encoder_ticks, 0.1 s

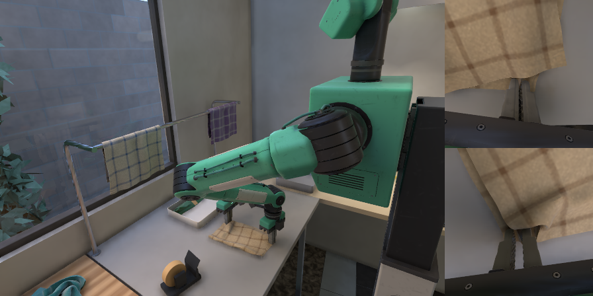R joints 55 16 -90 80 58 -74 -109, 534 -6 14, 0 3 -100, 4 100 3, 10. L joints 68 10 -125 110 52 -65 104, 309 2 14, 0 1 -100, -19 -98 -1, 2. Torso joints 793. Base. Camera -40 773 730, 56 -75 -34, -81 -58 -5
2670,2224,1019,2962,2705,1209,813,10,2817,2166,624,3296,2645,1308,3235,2,793,0,0,2048

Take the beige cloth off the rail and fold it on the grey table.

2668,2223,1019,2956,2704,1211,815,10,2815,2165,623,3291,2646,1310,3232,0,793,0,0,2048
